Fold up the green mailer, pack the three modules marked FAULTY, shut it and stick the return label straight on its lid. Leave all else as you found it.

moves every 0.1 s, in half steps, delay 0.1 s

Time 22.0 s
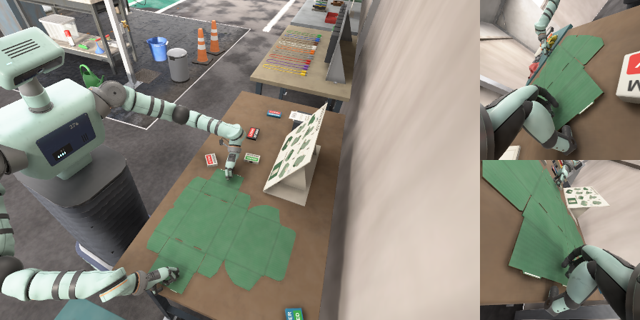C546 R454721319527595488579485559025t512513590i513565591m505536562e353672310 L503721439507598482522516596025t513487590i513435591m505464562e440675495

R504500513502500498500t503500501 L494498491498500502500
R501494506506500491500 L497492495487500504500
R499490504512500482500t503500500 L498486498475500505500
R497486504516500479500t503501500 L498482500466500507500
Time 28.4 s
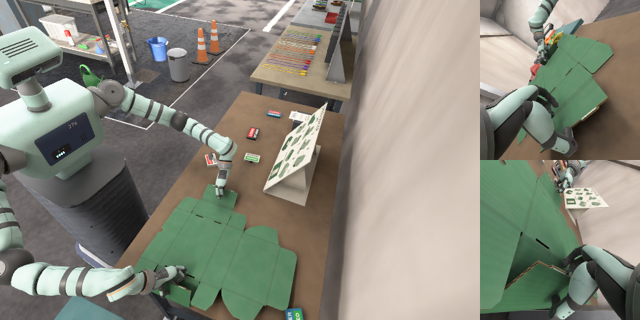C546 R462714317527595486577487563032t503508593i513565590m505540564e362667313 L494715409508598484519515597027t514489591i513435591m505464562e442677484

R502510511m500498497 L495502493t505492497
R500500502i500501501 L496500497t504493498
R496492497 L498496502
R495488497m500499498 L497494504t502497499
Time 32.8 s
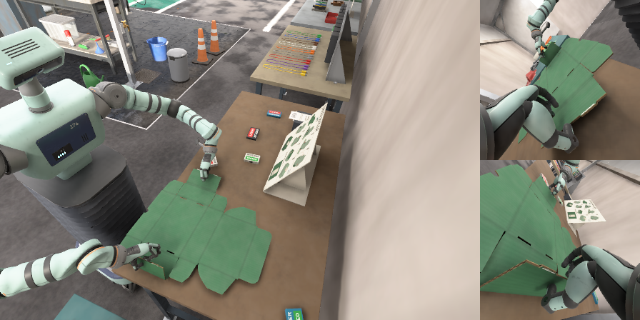C546 R438707333528595488577485561025t517513590i513565592m505537561e339665302 L476715432507598483521515597024t516486590i513435591m505464562e429678513

R490496480
R489496473t500498499 L499496504t499501500
R487496473t497499501 L501494506t498501500
R488496477t496500501 L502486511
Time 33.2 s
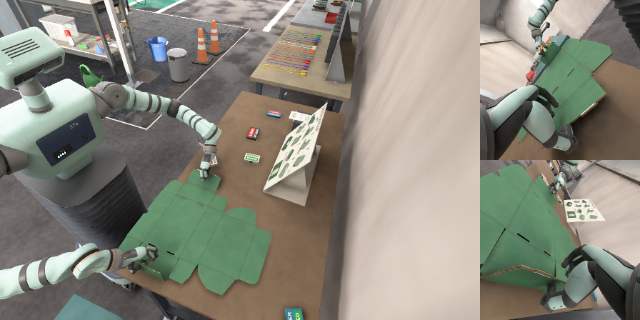C546 R437707329528595488578485561025t518513590i513565592m505537562e337664301 L476715433507598483521515597024t515486590i513435591m505464562e429678513

R491496482 L502476511
R494496491t498500500 L498456498502496498500
L494442478503494495500
L486458448505490493500
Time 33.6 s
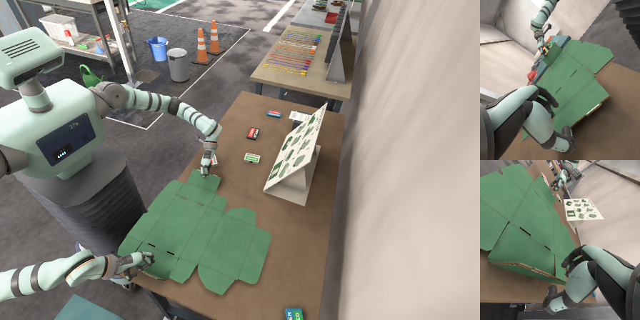C546 R435707325528595488577485561025t514513591i513565592m505537562e335663300 L476710434508598484520514597025t513487590i513435591m505464562e430675515

L481482421505488493500
L480496406505488493500
L480500404506488491500
L478502406504486491500e519524424
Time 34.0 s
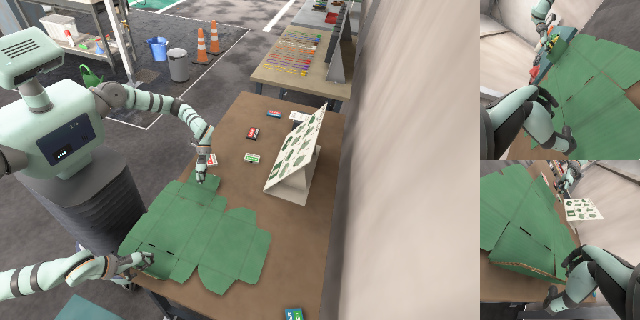C546 R435707325528595488578485561026t514513590i513565592m505537562e335663300 L474705418514598489513509599025t513487590i513435591m505464562e436674507

L478502406504486491500e517526418
L478502406506488491500e515520413
L478504408506488491500
L479512412504486491500
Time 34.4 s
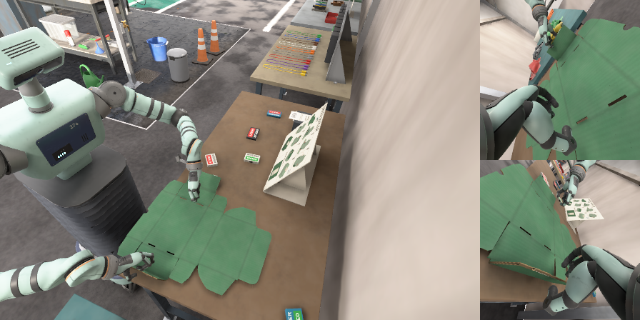C546 R435707325528595488578485561026t514513590i513565592m505537562e335663300 L470706398521598496503504600025t513487590i513435591m505464562e440678490

L481524421504488493500
L487536453503492495500
L493544484503494496500
L496530499
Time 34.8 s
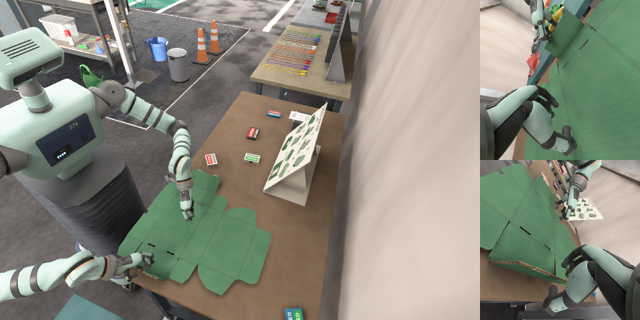C546 R435707325528595488578485561026t514513590i513565592m505537562e335663300 L466711381527596501495500600025t513487590i513435591m505464562e439682474

hold
hold
L500498502500500498500
hold
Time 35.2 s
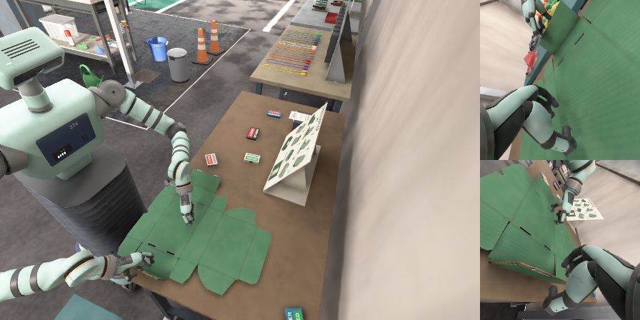C546 R435707325528595488578485561026t514513590i513565592m505537562e335663300 L466716381527596502493500600025t513487590i513435591m505464562e438684474

hold
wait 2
R499498504 L499496504
hold
R499496504 L499498504
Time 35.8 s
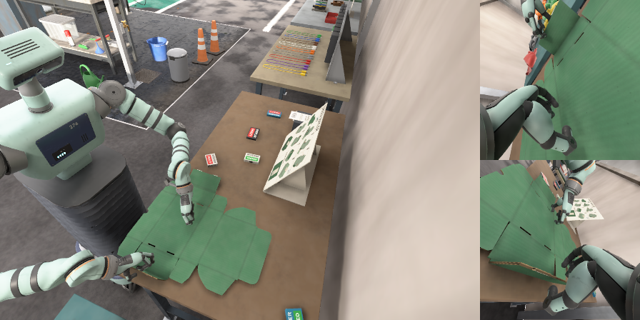C546 R435707325528595488578485561026t514513590i513565592m505537562e335663300 L466716381528596502493500600025t513487590i513435591m505464562e438684474

R499496504 L500498502
hold
hold
L496512497
R496498499 L495526495
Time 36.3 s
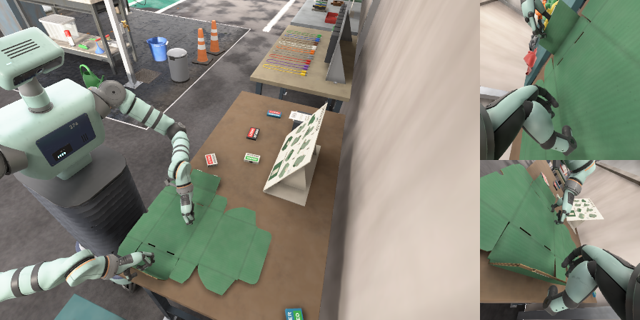C546 R435707325528595488578485561026t514513590i513565592m505537562e335663300 L466716381528596502493500600025t513487590i513435591m505464562e438684474

R488500487502500500500 L495528497
R478500475 L498524500
R476502467497506505500 L498514502
R477508461492514511500 L497510504500502500500t501500501
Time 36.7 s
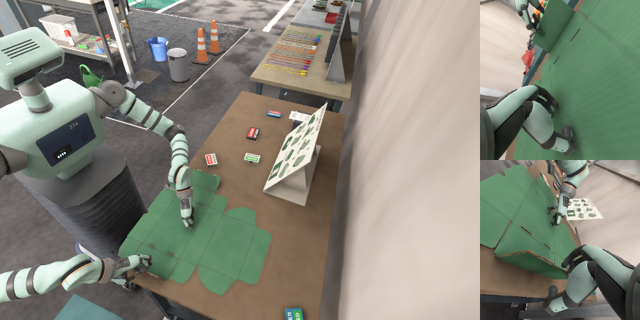C546 R433707323528595489578484561026t514513590i513565592m505537562e332662299 L466721380528596502493500600025t513487590i513436590m505464562e436686473

R481516462491518515500 Lt502500501i500499502
R484524466491518515500 L500510502
R487532471491516515500
R488536477491516516500
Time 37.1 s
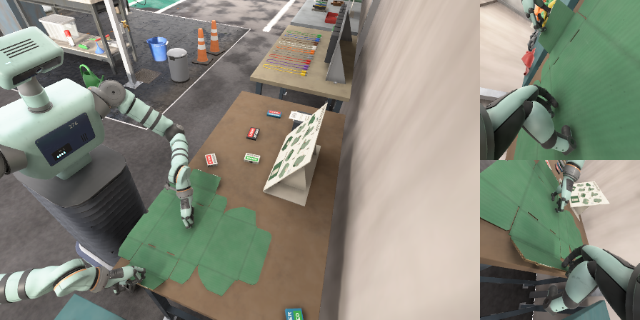C546 R428711314517597481585495552026t514513590i513566592m505537562e330660298 L466721380528596501494501600024t513486590i513435590m505464562e436686473

R493534486491518516500
R497530495493516515500i500499500 Lt502501501i500499503
R498522500496510507500
R500516500 Li500498503
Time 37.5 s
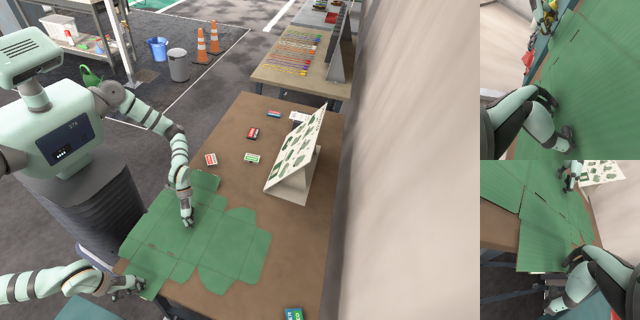C546 R426719310503596474591509541026t514513590i513566591m505537562e334662299 L466721380528596501494501600024t513486590i513435591m505464562e436686473

R500514502498500502500
hold
R498494502 Li499497503
R498476502502498500500
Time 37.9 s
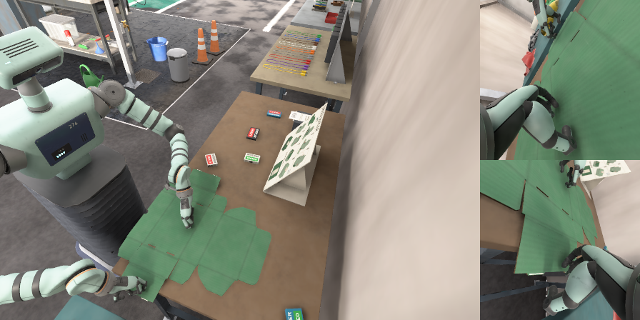C546 R426721310502596473592510539025t514513590i513565590m505537562e334663300 L466721380528596501494501600024t513487590i513435591m505464562e436686473

R502460509503492495500
R507450516504486489500
R512448521507482485500 Li499496503
R515450527509482484500
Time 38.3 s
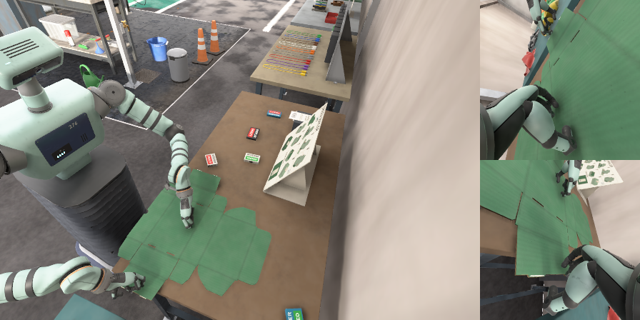C546 R426714312507597475590505544025t514513590i513565591m505537562e333660298 L466721380528596501494501600024t513487590i513436591m505464562e436686473

R515450527509484485500
R512450523509484485500 Li499495502
R506454509511482486500
R503462496511484488500
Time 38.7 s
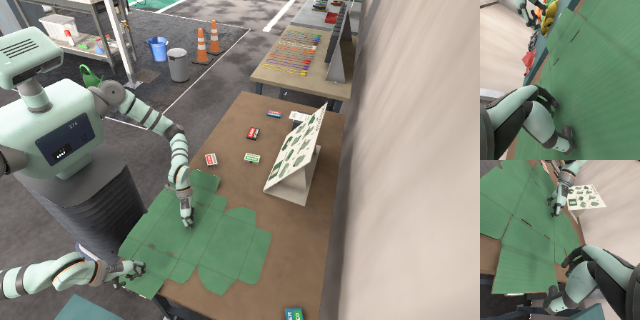C546 R430703318521596483583492555025t514513590i513565591m505537562e331657297 L466721380528596501494501600024t513487590i513435591m505464562e436686473

R501478494505490493500 Lt501502501i499495503
R500492500
hold
hold
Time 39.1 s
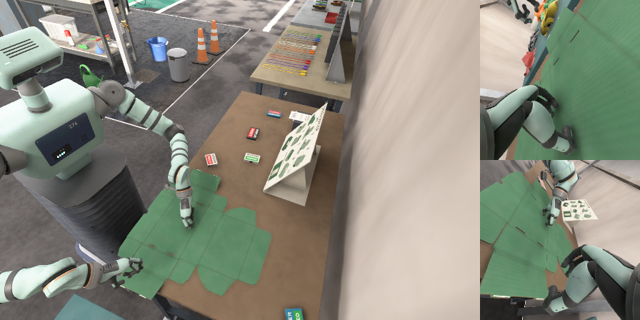C546 R430698317528596490577484561025t514513590i513565591m505537562e330656297 L466721380528596501494501600024t513487590i513435591m505464562e436686473

Li499494503
hold
R502500500
hold
Lt502502501
R502498500 Li499493503
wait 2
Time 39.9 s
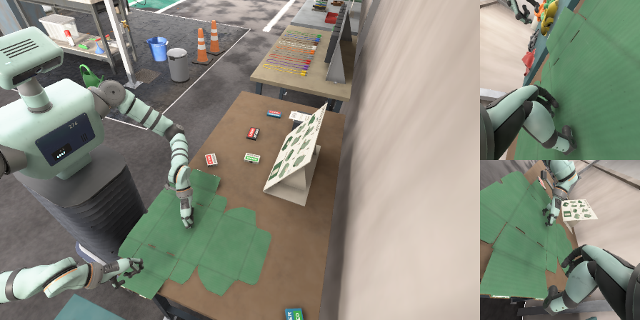C546 R430698317528596490577484561025t514513590i513565591m505537562e330656297 L466721380528596501494501600024t513487590i513435591m505464562e436686473

R536508501 L505474507499504504500
R575520501 L511438515496508507500
R593524502 L535438538494512509500t499500500i500501499
R595524505 L556458564492516511500i501505498e519470549
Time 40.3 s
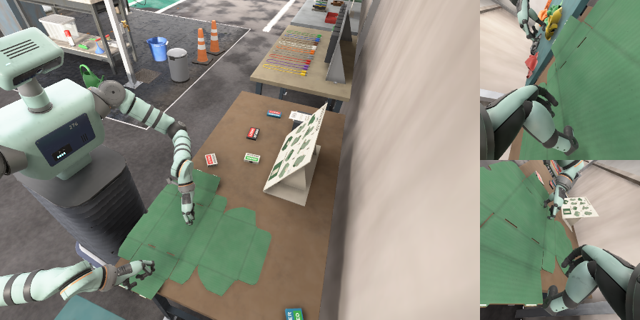C546 R441702317527596490577484561025t514513590i513565592m505537562e338660299 L468713382525597498498503600029t515488591i512429594m505464562e439683475

R590530510 L568476579491518513500t499499499i501505498e511476549
R581538512 L571488582491516513500t499499499e506480540
R554548515 L574498580492516511500
R523550517 L569508573492516511500
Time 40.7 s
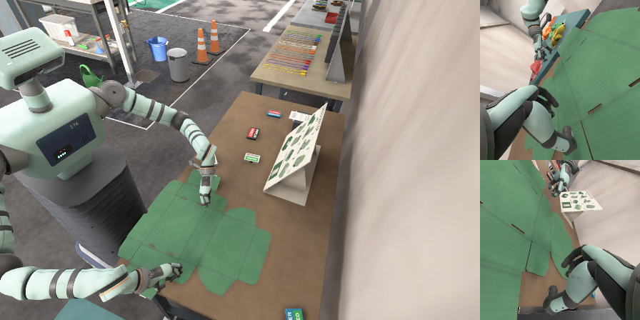C546 R460710318527596490577484562025t514513590i513565592m505537562e357665309 L483709399515598489510510599026t513487590i513434592m505464562e442677486

R506530511 L553526553492514509500
R499508504 L534538531495512505500
R498500502500500498500 L516526513497506504500
hold
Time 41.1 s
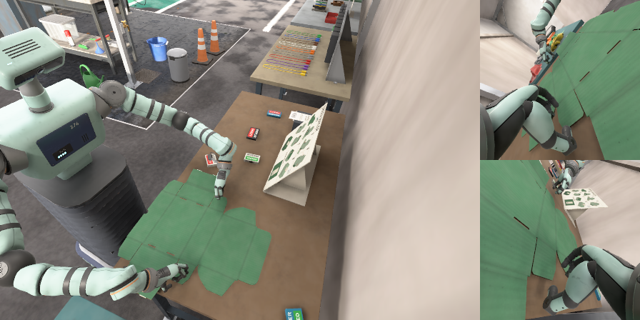C546 R462716320528596490577484561025t514513590i513565592m505537562e361668313 L494716409507598482519516597025t513487590i513434592m505464562e442676486

hold
hold
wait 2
R496496499
R494496499
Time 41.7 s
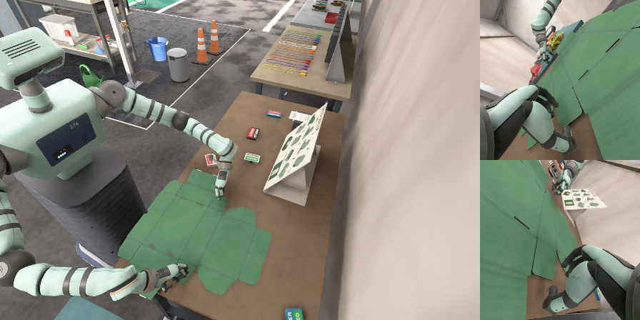C546 R462716320528595490577484561025t514513590i513565592m505537562e361669313 L494716409507598482519516597025t513487590i513434592m505464562e442677485

hold
hold
R498496502 L498498500
hold
R499504506 L496504497
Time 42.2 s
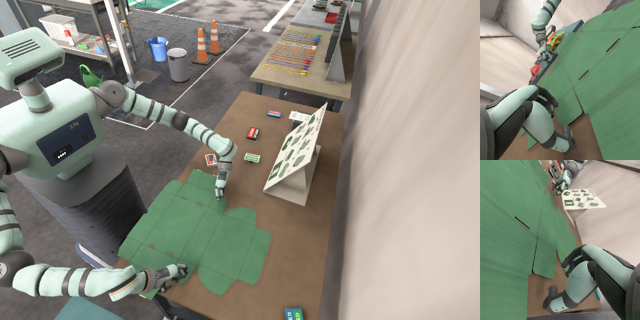C546 R462716320528595490577484561025t514513590i513565592m505537562e361669313 L494716408507598482519516597025t513487590i513434592m505464562e442677485

R500518510 L491518492
R502522513 L490522488
R503514515 L493516486
R503506515 L493506486
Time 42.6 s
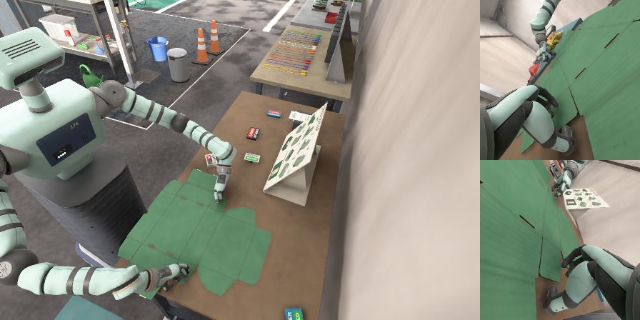C546 R463720322528595490577484561025t514513590i513565592m505537562e361670315 L493720406507598482519516597025t513487590i513434592m505464562e441678484

R503500515 L493500486
R502496513503500495500 L494494491494500501500t501500500
R499492506509500487500 L496488497481500504500
R497488504514500482500t501501500 L496484499470500506500t502499500
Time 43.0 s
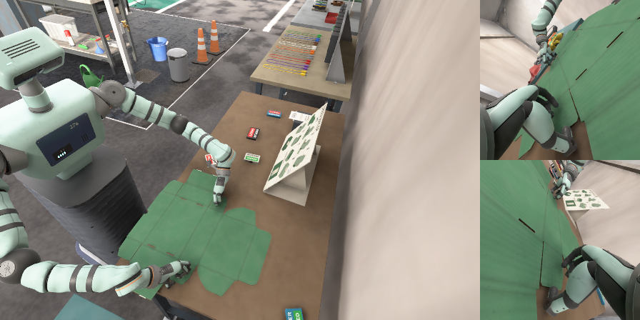C546 R464720324531595492577481561026t512512591i513565592m505537562e362671316 L492720404506598479519520596026t513488591i513434592m505464562e441679482

R497484504516500481500 L496484501466500505500
R497482504516500481500 L498482502464500505500
R497484504516500479500t503502499 L498482502466500505500t500497500
R497486504513502484500t503503499 L496484499475500505500t500497499
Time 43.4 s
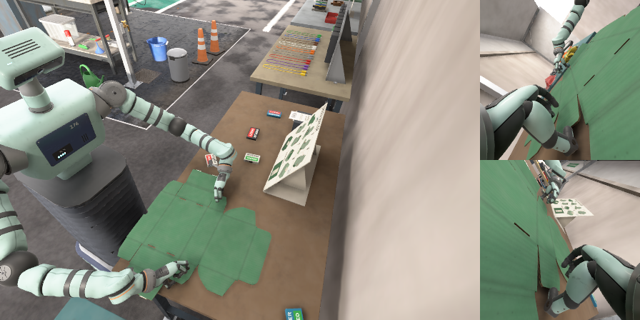C546 R464717325543590502573464558027t511512591i513565592m505537562e358676316 L492717404502590456518543588027t514488591i513434592m505464562e438683483

R499486506 L496488497487500504500
R501486506503500496500t504503499 L495488495t500497499
R500488508 L495488493498500500500
R500488510t505504499 L495488493t501497500
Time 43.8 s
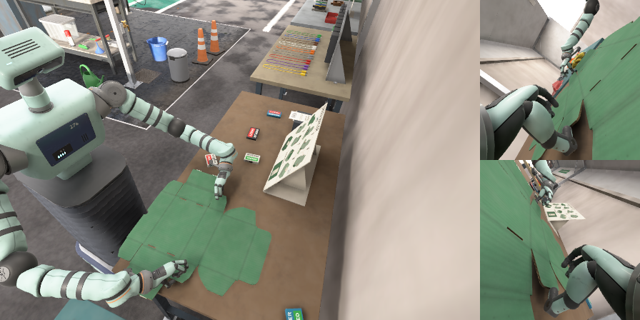C546 R464715325548588506571457556027t511512591i513565592m505537562e356678316 L492714404500586448517551584026t513487590i513434592m505464562e436685483

R502486511t505504498 L494486491
R502484513 L494484491
R503482515t506504498 L494484489
R505482515 L493484486t501496499
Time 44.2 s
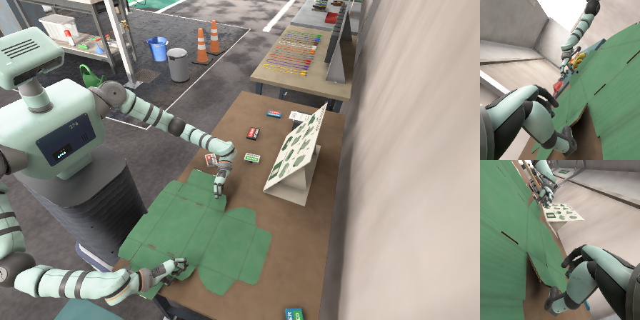C546 R464712325548588506571458556025t511513590i513565592m505537562e355677315 L491711403501586448517551584026t513488591i513434592m505464562e437684484

R505484517t507502499 L493484486
R505488517500500502500 L493488486500500500500
R507490518497500504500t508501500 L493490484504500499500
R502490509497502505500t508500500 L497490495511500498500
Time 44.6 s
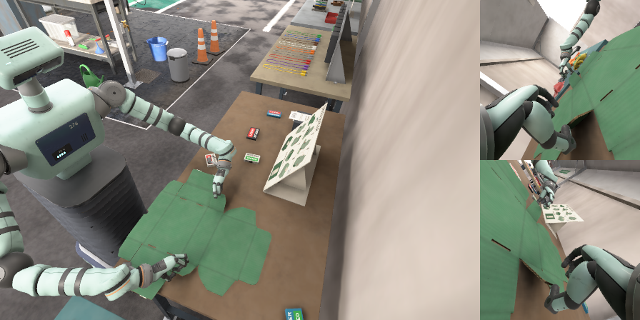C546 R465708327547588505571459557023t512515589i513565592m505537562e356675314 L491708401501586449517550585024t513485590i513434592m505464562e437684484

R494492489494500509500 L505492513515500499500t502499501
R491492482495500507500t505499500 L508492522513500498500t502500501
R492490488t497498501 L501490515507500497500
Rt494498501 Lt499502501
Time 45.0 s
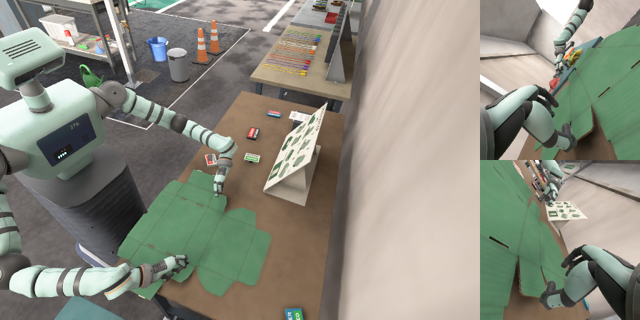C546 R464707325542591502573465558024t520515589i513565592m505537562e357672312 L492707404502591458518541589023t514484590i513434592m505464562e439681486

Lt499502500
hold
R496504497498500502500e506494499 L491486492504498499500
R494516491495502505500 L474466476511492494500
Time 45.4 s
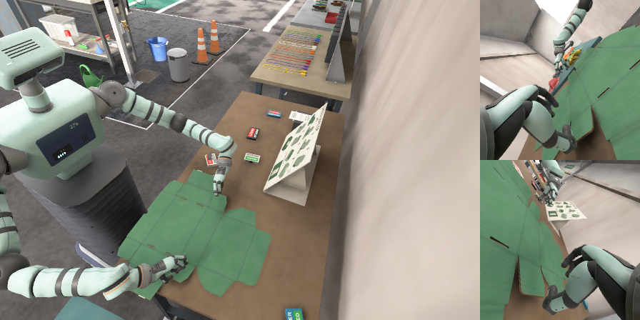C546 R464707325542591501573465558025t514513590i513565592m505537562e356672312 L491707404503591458518541590025t514486590i513434592m505464562e439680486

R490526488495502505500 L451466458518486491500
R488532487495500507500 L430486441523484488500
R492534490494500509500 L422504431525484487500
R497532495494500509500 L419512427525482489500
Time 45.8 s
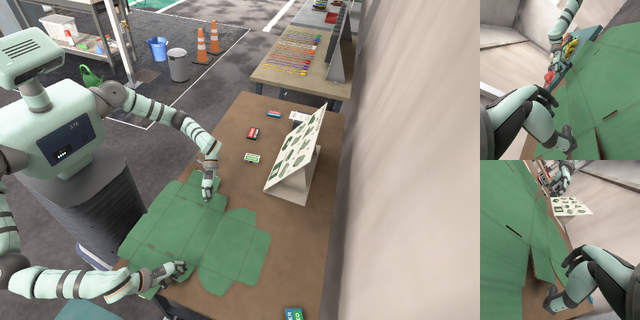C546 R462714322538593497575471559025t514513590i513565592m505537562e357672312 L480703393513595473511525596025t514486590i513434592m505464562e440678488

R498522498495500507500 L427524434525482489500
R498508500 L441548449525482487500e490524439
L462562468523484488500
L482562486516488491500
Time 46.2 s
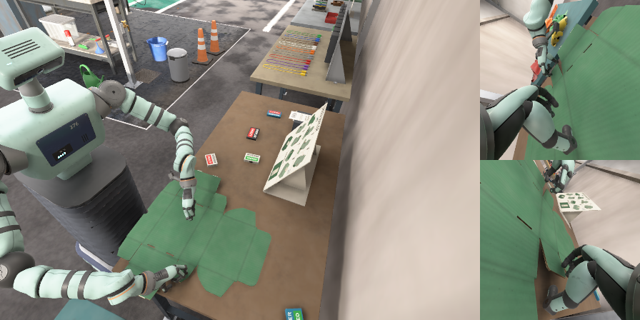C546 R462719321534594495576476560025t514513590i513565592m505537562e358672314 L466712381525597495499506600025t514486590i513434592m505464562e441680478

L495552497509492496500
L498536502
L500520502
L499512504
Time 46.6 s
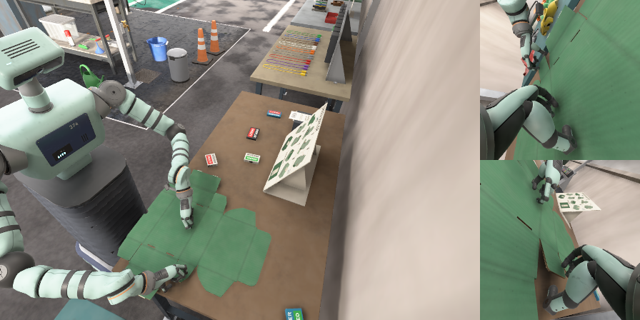C546 R462718321534594495576476560025t514513590i513565592m505537562e358672314 L465721380528596501494500600024t514486590i513435591m505464562e437685473

hold
hold
Lt500501501
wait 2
R502498500 Lt500502501i500500502
hold
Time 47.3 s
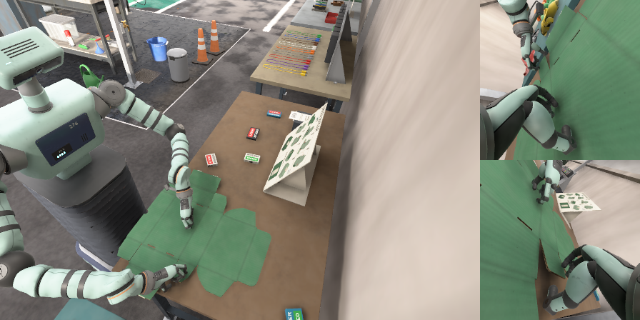C546 R462719321534594495576476560025t514513590i513565592m505537562e359672314 L465721380527596501494501600024t513486590i513434590m505464562e437685473

hold
R500496502 Li500500502
hold
R500498502
R501502506 Li500499502
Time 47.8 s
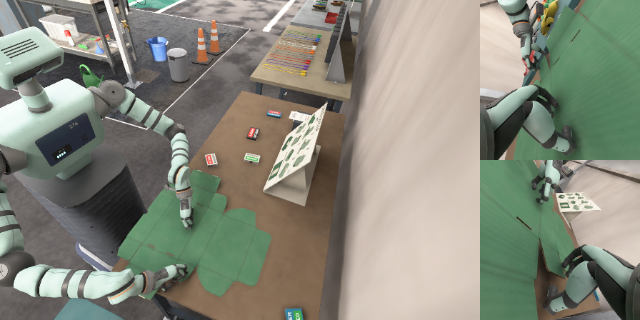C546 R462718321534594495576476560025t514513590i513565592m505537562e359672314 L465721379528596501494501600025t513487590i513435591m505464562e437685473

R504504513
R509502524
R512496531
R513482525
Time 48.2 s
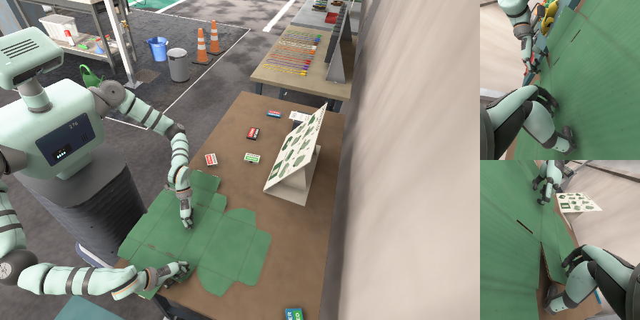C546 R463720325534594495576476560025t514513590i513565592m505537562e360673315 L465721379528596501494501600025t513487590i513435591m505464562e437685473

R515470519 Li500499503
R512462521498500502500
R511458525495500505500
R515458536495500505500 Lt500501501i499498502
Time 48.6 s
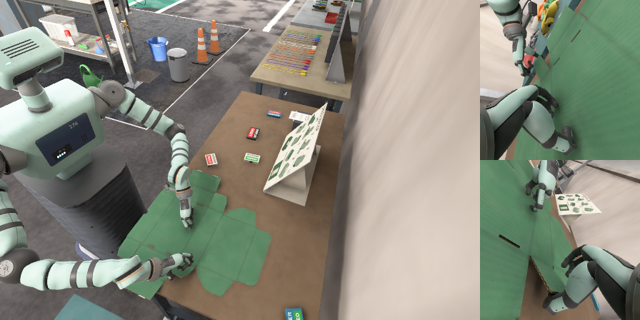C546 R466713330533594493577477560026t514513590i513565592m505537562e363670315 L465721379528596501494501600025t513487590i513435591m505464562e437685473

R518464544497500504500
R519474549
R520482553t499501500 Li499497502
R522496555
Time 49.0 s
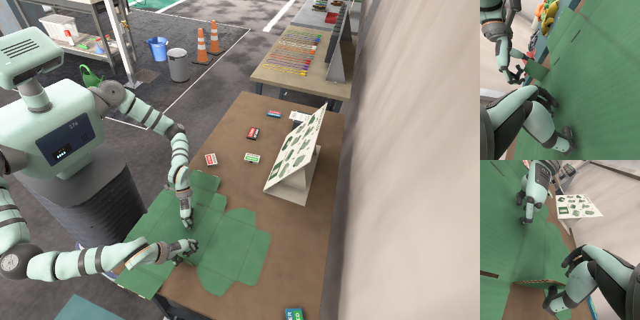C546 R470707339531595492577480560026t514513590i513565592m505537562e367666316 L465721380528596501494501600025t513487590i513435591m505464562e437685473

R522510555
R519520549
R514528542502500498500 Li500497503
R510532531503500496500
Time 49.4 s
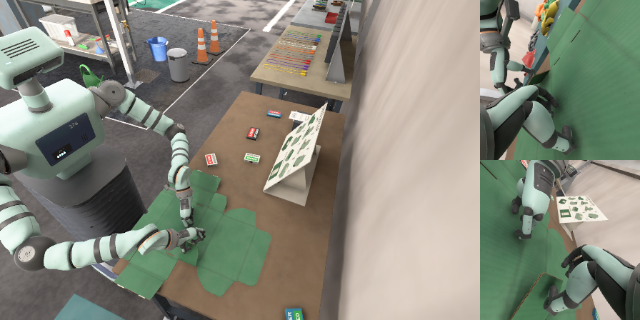C546 R475710350531595492577480560025t513513591i513565592m505537562e373667322 L465721380528596501494501600024t513486590i513435591m505464562e437685473

R508530520503500495500
R504524513
R499516506503500496500t501500500 Lt501502501
R489498506500500500500
